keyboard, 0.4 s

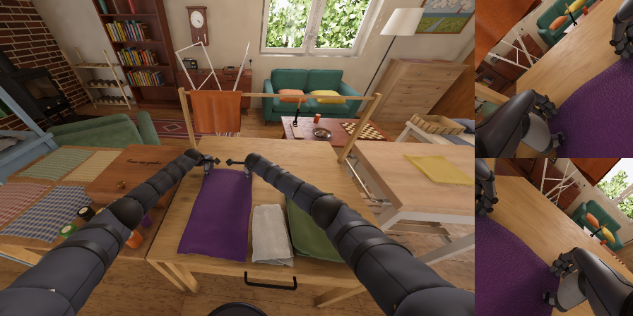R 56 622 579, 0 100 3, 4 -3 100, 36, tips 15 22 124, 21 73 125, 4 73 126, -12 73 121, -28 75 109. L -152 622 603, 1 100 3, -19 3 -98, 36, tips 14 -22 124, 21 -73 125, 4 -73 125, -13 -73 121, -27 -75 109. Base. Head 0 41. Camera 1439, 0 66 75, 100 0 0

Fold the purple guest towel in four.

R> x9 thumb 1 4 0 index 0 -5 0 middle 0 -6 -1 ring 0 -4 0 little 0 -5 0 L> x8 thumb 0 -5 -1 index 0 5 0 middle 0 6 0 ring -1 5 0 little 0 5 0
